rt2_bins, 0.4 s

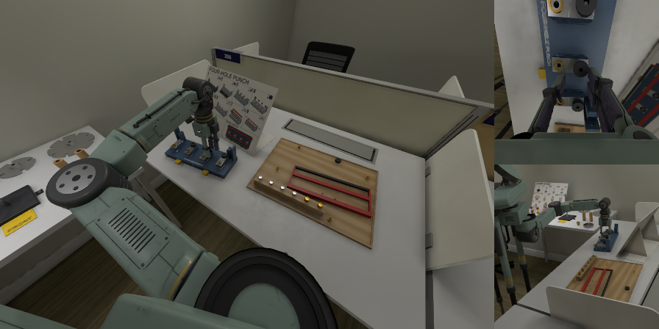R 698 269 75, 0 1 -100, 98 -18 0, 38. Base. Head 12 48. Camera 233 16 543, 65 14 -74, 21 -98 0

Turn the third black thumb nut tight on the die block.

0 132 161 128 128 128 128 172 128 128 128 128 128
